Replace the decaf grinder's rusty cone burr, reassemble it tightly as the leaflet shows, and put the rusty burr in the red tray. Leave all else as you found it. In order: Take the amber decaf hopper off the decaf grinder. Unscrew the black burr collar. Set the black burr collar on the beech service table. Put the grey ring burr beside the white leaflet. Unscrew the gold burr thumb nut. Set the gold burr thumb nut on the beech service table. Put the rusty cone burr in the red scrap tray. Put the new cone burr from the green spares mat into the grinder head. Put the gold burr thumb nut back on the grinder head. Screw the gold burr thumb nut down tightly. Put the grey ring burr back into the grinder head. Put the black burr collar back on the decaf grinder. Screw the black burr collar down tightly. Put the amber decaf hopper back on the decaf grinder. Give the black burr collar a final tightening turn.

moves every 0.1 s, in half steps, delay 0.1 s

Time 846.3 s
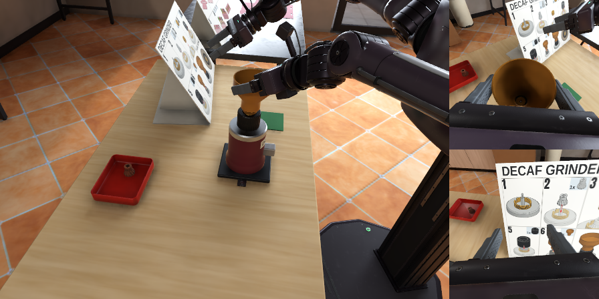C542 R492603479419557490487500599076e611567529 L518595418444554563576502565093e585547304

L510508502502502496504
hold
hold
L510506502499500496500
L507502502500498494500
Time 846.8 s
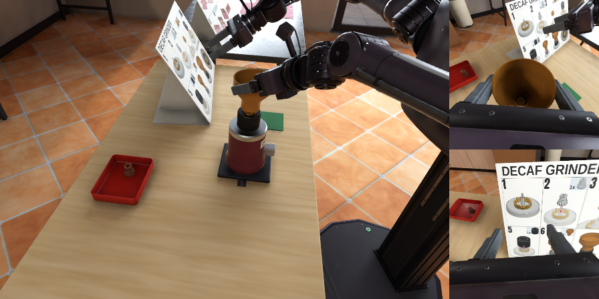C542 R492603479419557490487500599076e611568529 L518595418444554563576502565093e585547304

L504502502501498492500
L501502504501500489500
L503502503502500490500
hold
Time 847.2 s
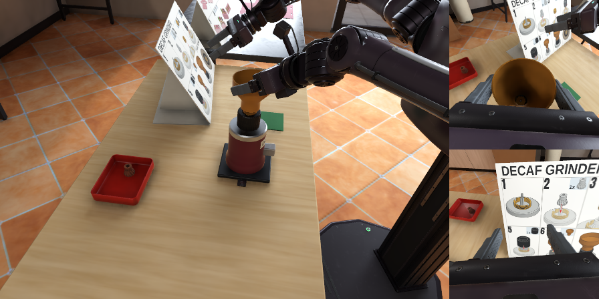C542 R492603479419557490487500599076e611568529 L517596418446557562575499567093e584546306

hold
L505496503
L505492503
hold
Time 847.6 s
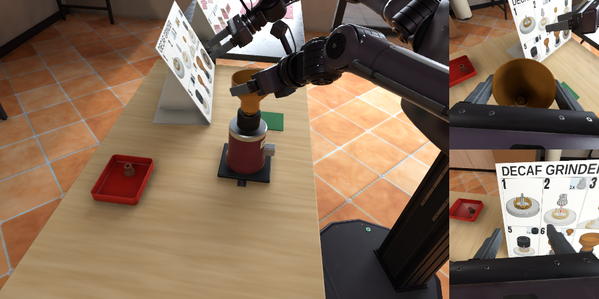C542 R492603479419557490487500599076e611568529 L518595419447557562575497566093e584546306

L502494499
hold
hold
hold
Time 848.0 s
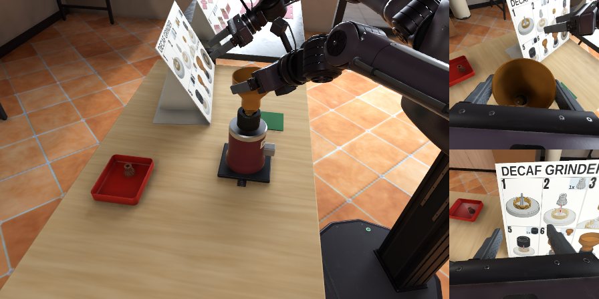C542 R492603479419557490487500599076e611567529 L518595419447557563575497567093e584546306

hold
L503498497
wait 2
L500500494498500501500
L499500493
L500500494498500501500
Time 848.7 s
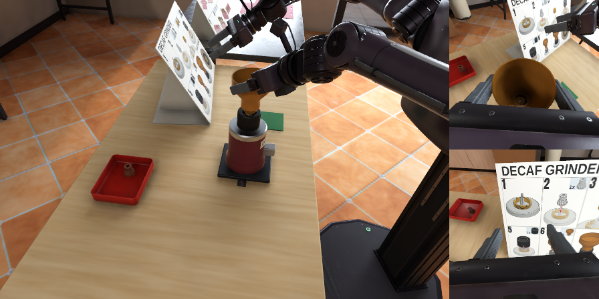C542 R492603479419557490487500599076e611567529 L517595418447557562575498567093e585546306

hold
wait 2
L503498497501500502500
L503498500
L503500500
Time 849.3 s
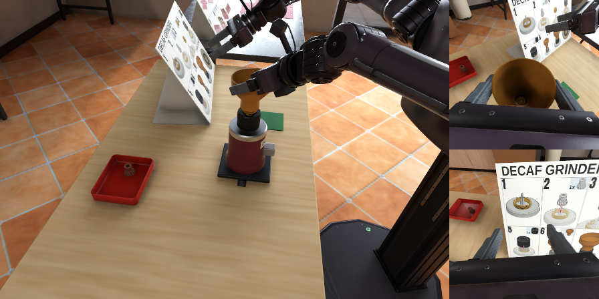C542 R492603479419557490487500599076e611567529 L517595418446557562575498567093e585547306

L503504500
L503506497
L503508497501500502500
L503508497503500503500
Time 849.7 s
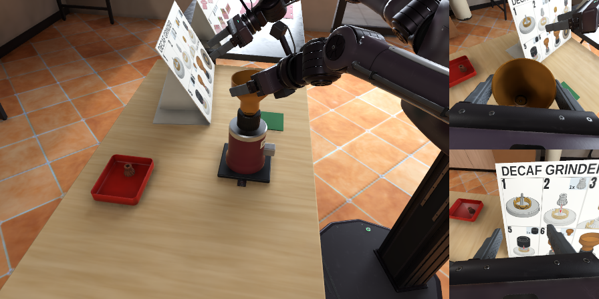C542 R492603479419557490487500599076e611567529 L517596418446557562575498567093e584547305

L505508496
L505508496501500502500
hold
hold
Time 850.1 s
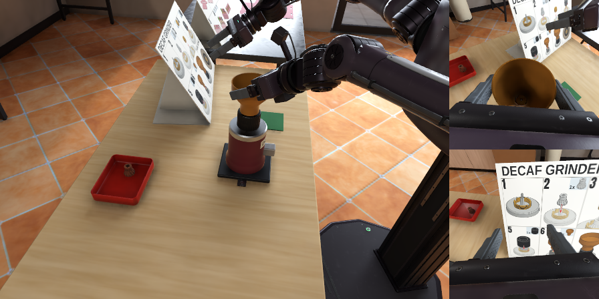C542 R492603479419557490487500599076e611567529 L517599418445555563575498567093e584549305

L503500497500500500517
hold
hold
hold
hold
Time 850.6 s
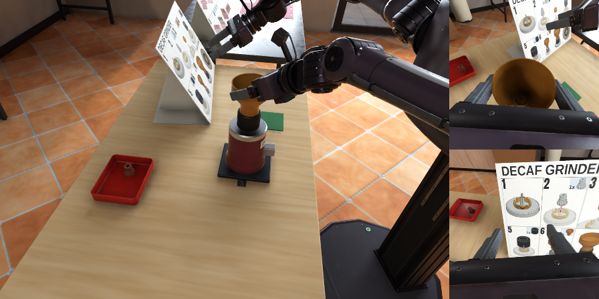C542 R492603479419557490487500599076e611567529 L517599418445555563575498567107e584549305

hold
L505496496
L518482481
L535464461
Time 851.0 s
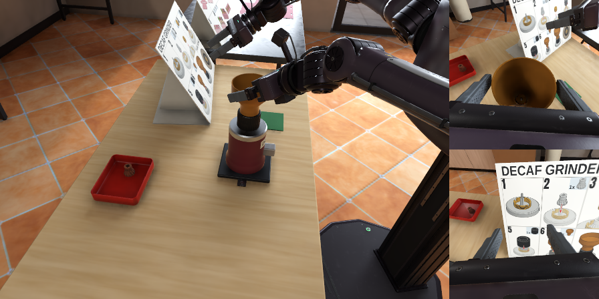C542 R492603479419558490487500599076e611567529 L519598416445555563575498567110e586549303

L547450445
L554442437e557480444
L558434433e567478443
L559430434e573484444
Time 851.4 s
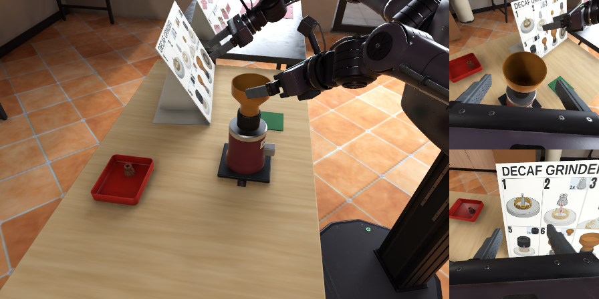C542 R492603479419557489487500599076e611567529 L530585403445555563574498567110e599544290

L550442445e562492456
L538456458e547498469
L520476477e525500483
L506492492e506500495
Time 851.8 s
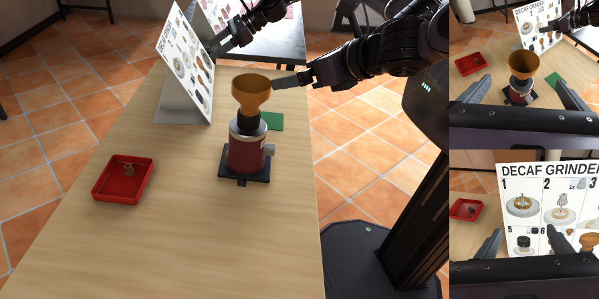C542 R492603479419557490487500599076e611568529 L538576394445555563575498567110e610543283

hold
hold
hold
hold
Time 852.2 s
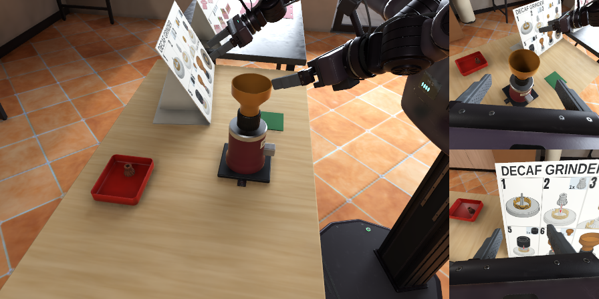C542 R492603479419558490487500599076e611567529 L538576394445555563575498567110e610543283

hold
hold
hold
hold
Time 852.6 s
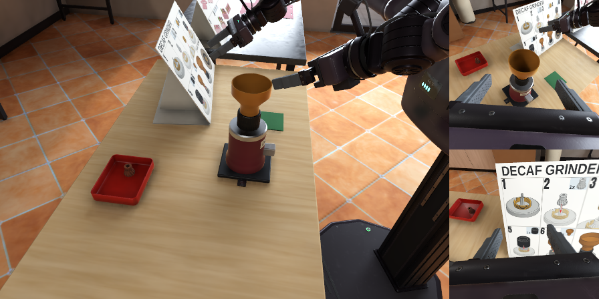C542 R492603479419557490487500599076e611567529 L538576394445555563575498567110e610543283

hold
hold
hold
hold
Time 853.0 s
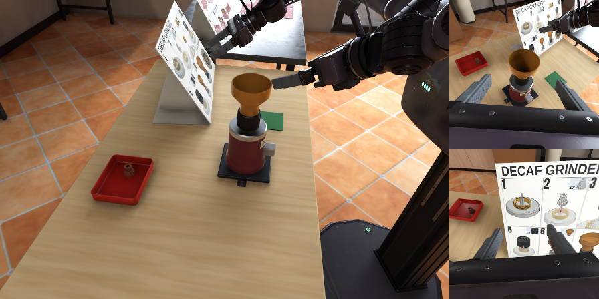C542 R492603479419557490487500599076e611567529 L538576394445555563575498567110e610543283

done
